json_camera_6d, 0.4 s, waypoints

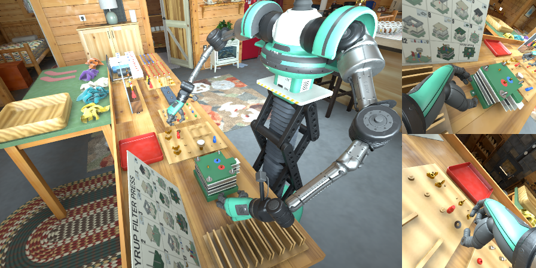R -139 -56 1236, 6 81 58, -81 38 -45, 20, tips 16 23 106, 17 71 107, 6 44 74, -10 40 66, -21 39 60. L 109 219 771, 1 -3 100, 96 -27 -2, 45, tips 15 -17 124, 24 -77 125, 7 -77 125, -10 -40 66, -21 -40 59. Base. Camera 719, -5 -81 -58
{"right": {"position": [-0.139, -0.056, 1.236], "rotation": [0.585, 0.445, -0.678, -0.809, 0.379, -0.450], "gripper": 0.020, "thumb": [0.016, 0.023, 0.106], "index": [0.017, 0.071, 0.107], "middle": [0.006, 0.044, 0.074], "ring": [-0.010, 0.040, 0.066], "little": [-0.021, 0.039, 0.060]}, "left": {"position": [0.109, 0.219, 0.771], "rotation": [-0.268, -0.963, -0.027, 0.963, -0.267, -0.017], "gripper": 0.045, "thumb": [0.015, -0.017, 0.124], "index": [0.024, -0.077, 0.125], "middle": [0.007, -0.077, 0.125], "ring": [-0.010, -0.040, 0.066], "little": [-0.021, -0.040, 0.059]}, "base": [0.000, 0.000, 0.000]}

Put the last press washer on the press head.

{"right": {"position": [-0.131, -0.011, 1.258], "rotation": [0.583, 0.447, -0.678, -0.810, 0.379, -0.447], "gripper": 0.020, "thumb": [0.016, 0.022, 0.106], "index": [0.017, 0.072, 0.108], "middle": [0.006, 0.044, 0.074], "ring": [-0.010, 0.040, 0.066], "little": [-0.021, 0.039, 0.059]}, "left": {"position": [0.109, 0.219, 0.771], "rotation": [-0.268, -0.963, -0.027, 0.963, -0.268, -0.017], "gripper": 0.045, "thumb": [0.015, -0.017, 0.124], "index": [0.024, -0.077, 0.125], "middle": [0.007, -0.076, 0.125], "ring": [-0.010, -0.040, 0.066], "little": [-0.022, -0.040, 0.059]}, "base": [0.000, 0.000, 0.000]}
